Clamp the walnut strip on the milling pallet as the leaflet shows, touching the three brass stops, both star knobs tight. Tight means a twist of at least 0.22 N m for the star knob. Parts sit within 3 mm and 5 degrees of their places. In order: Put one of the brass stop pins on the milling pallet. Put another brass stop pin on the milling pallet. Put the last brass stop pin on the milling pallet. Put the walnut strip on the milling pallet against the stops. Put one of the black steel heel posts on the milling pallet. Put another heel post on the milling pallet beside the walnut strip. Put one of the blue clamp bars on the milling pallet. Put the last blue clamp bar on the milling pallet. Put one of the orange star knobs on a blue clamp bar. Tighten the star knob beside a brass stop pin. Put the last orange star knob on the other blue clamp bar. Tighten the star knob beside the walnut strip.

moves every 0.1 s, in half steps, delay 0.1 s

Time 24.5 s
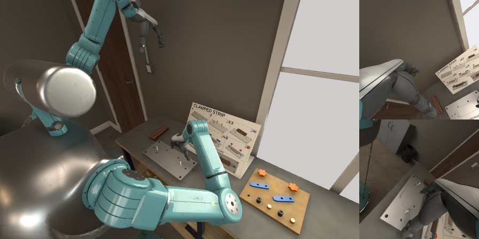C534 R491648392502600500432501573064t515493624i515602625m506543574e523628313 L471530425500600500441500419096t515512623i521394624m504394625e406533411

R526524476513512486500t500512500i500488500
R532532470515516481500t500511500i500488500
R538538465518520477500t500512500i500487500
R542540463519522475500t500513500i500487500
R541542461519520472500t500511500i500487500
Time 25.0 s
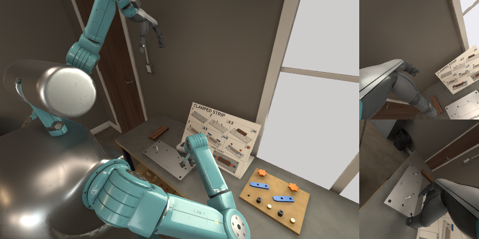C534 R500656385520597513444500583036t515511625i515582625m506543574e524629294 L471530425500600500441500419096t515512623i521394624m504394625e406533411

R542542463518520470500t500510500i500488500
R542544463517520471500t500509500i500495500
R542544463515522472500i500496500
R542546463514522470500t500503500i499497500
R543548465513520469500t501500500i500498500
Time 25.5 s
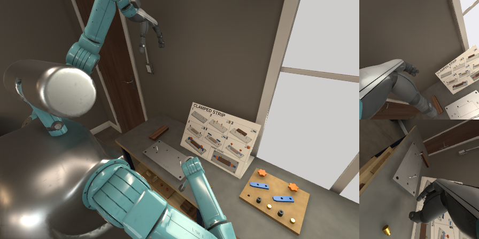C534 R512668375547586520461499592019t515523625i515571625m506543574e518630274 L471530425500600500441500419096t515512623i521394624m504394625e406533411

R541548466510520468500t500505499i500494499m500500499
R537546467510520470500t500502500i500499500m501500500
R528540476506516477500t500505499i500495499m500500499
R519530484503510485500t500499500i500501500m500500501
R510518493503504492500
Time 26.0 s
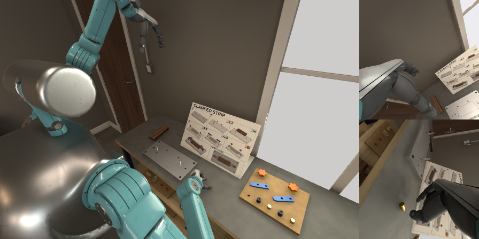C534 R521678368567572518475500597013t515527624i515567625m506543574e507635266 L471530425500600500441500419096t515512623i521394624m504394625e406533411

hold
hold
hold
R500512500500498500500
R499524498500496500500
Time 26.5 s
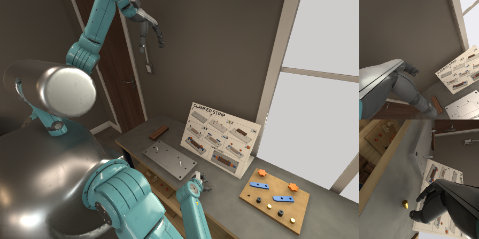C534 R522679368568571518475499597016t515525624i516569625m506543575e506635265 L471530425500600500441500419096t515512623i521394624m504394625e406533411

R497532499
R497530499500498500500
R499526498
R500518500
R500510500
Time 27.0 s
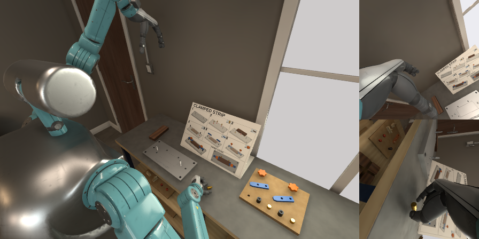C534 R522686367568570520473499596016t515525624i516569625m506543575e504637265 L471530425500600500441500419096t515512623i521394624m504394625e406533411

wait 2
Rt500502500i499499500
Rt500504500i499497500
hold
Rt500504500i500497500
Rt500504500i500496500
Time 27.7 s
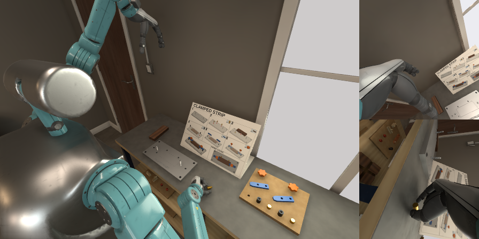C534 R522687367568571520473499596012t515528624i515567625m506543574e504637265 L471530425500600500441500419096t515512623i521394624m504394625e406533411

hold
Rt500503500i500496500
Rt500503500i501496500
Rt500503500
Rt500504500i501496500
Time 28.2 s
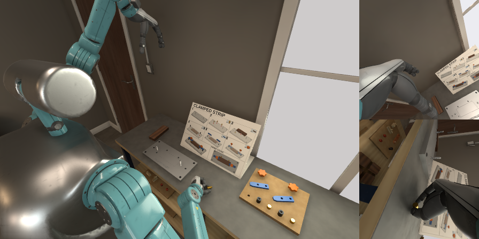C534 R522687367568571520473499596005t515533624i516562625m506543575e504637265 L471530425500600500441500419096t515512623i521394624m504394625e406533411

Rt500503499i500497499m500500499
Rt501509497i501491497m500500497
Rt501515494i502485494
Rt502517494i503484494m500500497
R498498501i503484494m500500497
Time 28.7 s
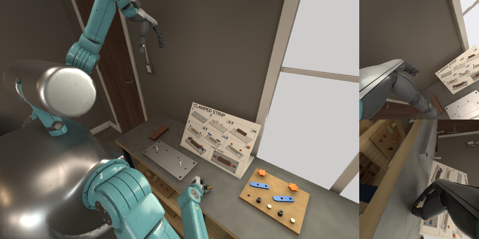C534 R522687367568571520473499596002t515535624i516560625m506544572e504637265 L471530425500600500441500419096t515512623i521394624m504394625e406533411

R498488501m500500497
R500474500m500500497
R499458503498500501500m500500497
R497450511498502505500
R487454531496504518500m500500497
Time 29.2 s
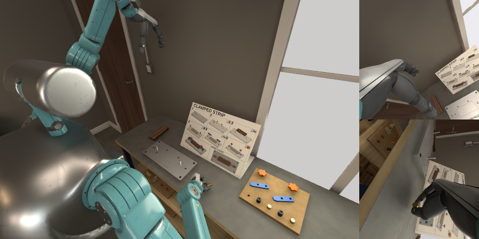C534 R521679368567572519473500596002t515535624i517560625m506544567e507635266 L471530425500600500441500419096t515512623i521394624m504394625e406533411

R478464554492506529500
R471474567491506536500m500500497
R468482568490506537500
R466486565492508538500
R466486565492508538500m500501498
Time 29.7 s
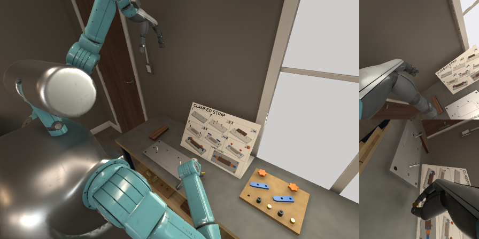C534 R514673382546588510478500598002t515535624i517560625m507544564e511640282 L471530425500600500441500419096t515512623i521394624m504394625e406533411

R465490563492506538500
R465492563494506537500
R463492559495508539500
R463492559495508539500
R463496559497508538500
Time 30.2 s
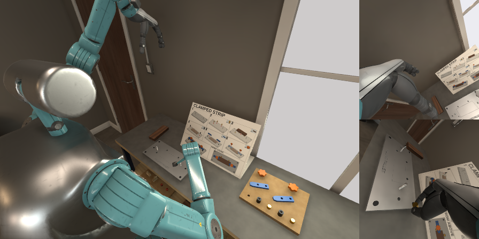C534 R502671400510599501486500599002t515535624i517560625m507545562e508644307 L471530425500600500441500419096t515512623i521394624m504394625e406533411

R462498558496508536500
R461498556497508538500
R459498555497506538500
R458500553499506537500
R456502554499508537500
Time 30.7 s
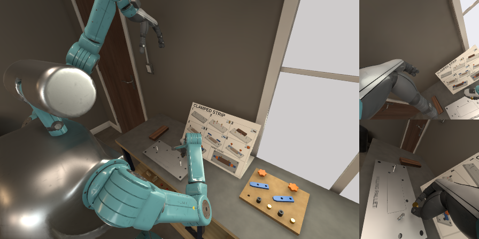C534 R490671415476597498492500600002t515535624i517560625m507545562e502644323 L471530425500600500441500419096t515512623i521394624m504394625e406533411

R454504551499508537500e481494541
R454504551499508537500e496486536
R453506549501508538500e502482530
R453506549501508538500e498484530
R451508545500508536500t503516494e482492531
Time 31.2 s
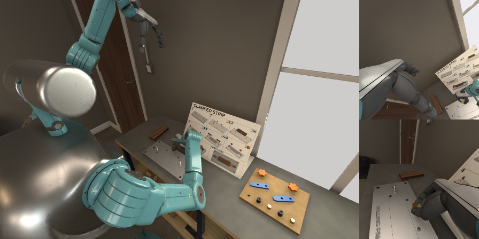C534 R476672428445583499499500600002t515535624i517560625m507545562e499640333 L471530425500600500441500419096t515512623i521394624m504394625e406533411

R454512542501508533500
R465514532502506526500
R478516518501504515500
R490510507501502506500
R496504502
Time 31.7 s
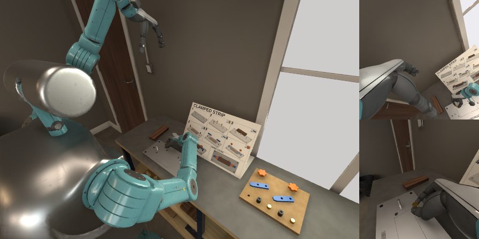C534 R468674435430571502503500600002t516535623i517560625m507545562e494640338 L471530425500600500441500419096t515512623i521394624m504394625e406533411

hold
hold
R504518498501500497500
R506534499503500496500
R504532500
R501520502
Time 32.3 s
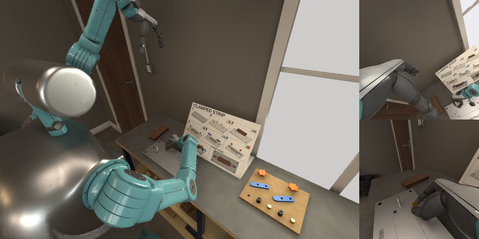C534 R468678435430572503503499600002t516535623i517560625m507545562e493641338 L471530425500600500441500419096t515512623i521394624m504394625e406533411

R500510500
R500502500499500498500
hold
hold
hold
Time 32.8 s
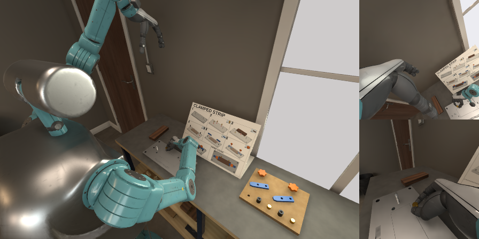C534 R468681435431572503503499600002t516535623i517560625m507545562e492641339 L471530425500600500441500419096t515512623i521394624m504394625e406533411

R500502500
R500504500
R500506500
R500508500
R500508500
R500506500
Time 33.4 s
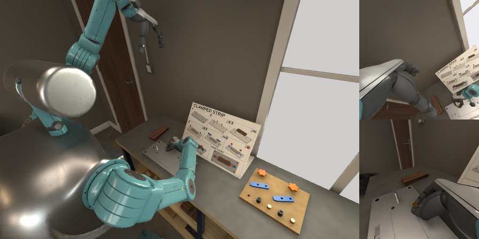C534 R468682435431572503503499600002t516535623i517560625m507545562e491641339 L471530425500600500441500419096t515512623i521394624m504394625e406533411

hold
hold
Rt501508498i501492498
Rt499500500i500499500
Rt500499500i500501500
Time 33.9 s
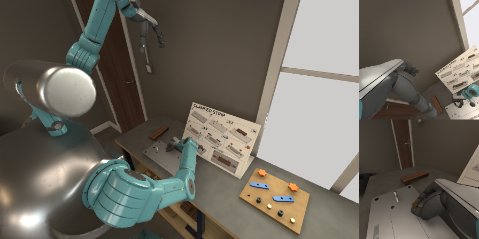C534 R468682435431572503503499600003t517535624i517561625m507545562e491641339 L471530425500600500441500419096t515512623i521394624m504394625e406533411

Rt500498500i500501500
Rt500498500i500502500
Rt500497500i500503500
hold
Rt499497500
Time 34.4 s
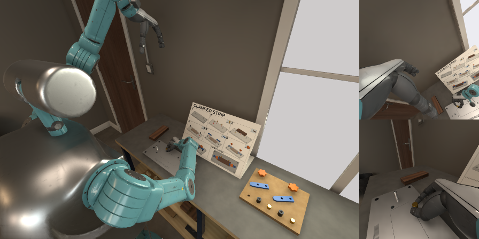C534 R468682435431572503503499600007t517532624i517563625m507545562e491641339 L471530425500600500441500419096t515512623i521394624m504394625e406533411

Ri500502500
hold
R500496500
R500488500
R498476501500500496500t499498500m500499502
R498466501501500484500i499500500m500499506
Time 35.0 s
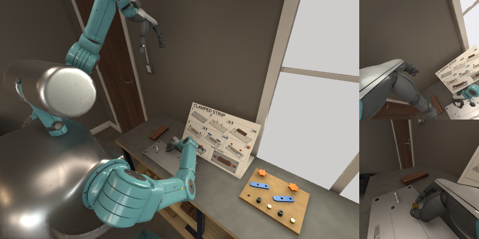C534 R468681435431572503503499600010t517530624i517565625m507545562e492641339 L471530425500600500441500419096t515512623i521394624m504394625e406533411

R498456501499500471500
R496448500498500465500i499501500m500500506
R494450501497500463500t499499501m500500505
R494458501499500462500m500500505
R496470500499500471500m500499503
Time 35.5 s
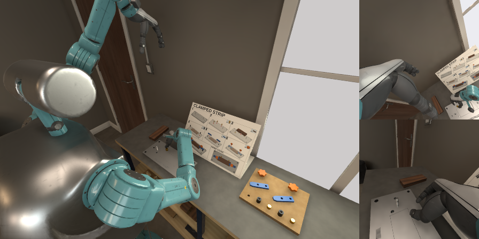C534 R468670435454589502503499600012t516528624i516566625m507543571e496638339 L471530425500600500441500419096t515512623i521394624m504394625e406533411

R497484499499500485500m500500502
Rm500500502
hold
R500502500
hold
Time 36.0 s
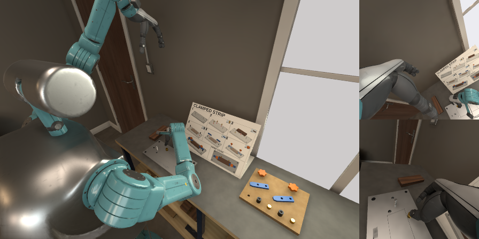C534 R468667435463593502503499600012t515527625i516567625m507543574e496637340 L471530425500600500441500419096t515512623i521394624m504394625e406533411

Rt500496501i500506502m499500504
Rt500484502i500515502m499505522
Rt500471501i503529501m498527543
Rt500469499i506532498m498549546
Rt500474496m500556529
Ri506512497m503537509
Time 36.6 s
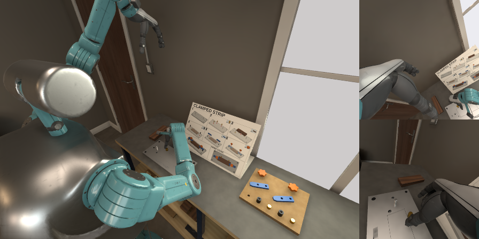C534 R468667435463593502503499600073t515498626i519599626m504575622e496638340 L471530425500600500441500419096t515512623i521394624m504394625e406533411

Rm502521500
hold
hold
hold
hold
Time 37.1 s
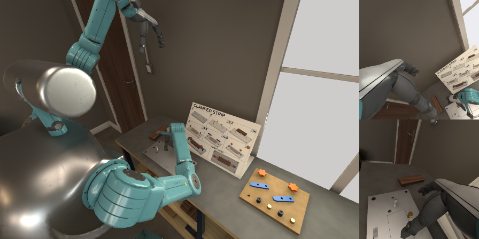C534 R468667435463593502503499600096t515488623i524603625m506606625e496638340 L471530425500600500441500419096t515512623i521394624m504394625e406533411

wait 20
R519496484t500510502i500497500m500496500
R541492466500502496500t500515502i500491500m500490500
R563490447499502494500t500516501i500490500m500488500
R573486440499502494500t500512500m500488500
R579486435499504494500t500510500i501493499m500488500
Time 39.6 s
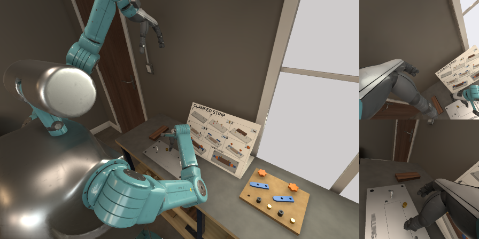C534 R480665425467594502505499600074t515504625i523592626m506594625e504639331 L471530425500600500441500419096t515512623i521394624m504394625e406533411

R581486434499504494500t500512500i500490500m500488500
R580488432498504492500t500513500i500489500m500488500
R581486434498504492500t500511500i500489500m500488500
R582486433498502492500t500509500i500489500m500488500
R582486431498502492500t500508500i500488500m500489500
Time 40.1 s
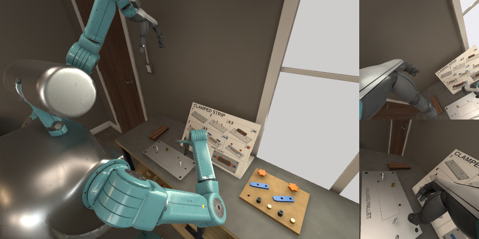C534 R501661408474596503508499600041t515520625i524577626m506576625e516636313 L471530425500600500441500419096t515512623i521394624m504394625e406533411

R580488432498504492500t500501499i500498499m500498499
R581488434499504494500t501508498i500495499m500496499
R581486434499504494500t500502500i500497500m500498500
R581486434498504492500t500505500i500495500m500496500
R580488432498502492500t500509498i499494499m500494499
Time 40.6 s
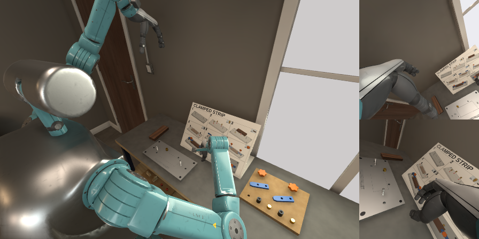C534 R523658390480598503512499599027t515527624i524569625m506569625e523630295 L471530425500600500441500419096t515512623i521394624m504394625e406533411

R582488433498502492500t500501500i500499500m500499500
R582488433496504493500t500497501
R580486432496504493500i501503501
R580486432498504492500t500496501
R581488434498504492500i500501500
